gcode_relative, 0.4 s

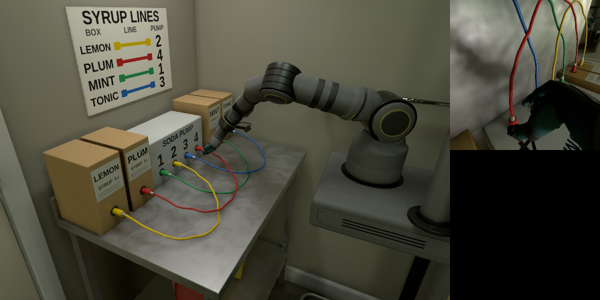R 620 -103 67, 72 -30 -63, 1 91 -42, 25, tips 12 13 105, 13 66 106, 6 36 62. Base. Camera 105 769 539, 41 -81 -43, -89 -45 0

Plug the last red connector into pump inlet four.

G91 G1 X-59.9 Y11.8 Z70.0 A0.0 B0.0 C0.0 S57.5
M100 (thumb) -0.1 -19.0 -1.7
M100 (index) 0.3 18.9 -1.7
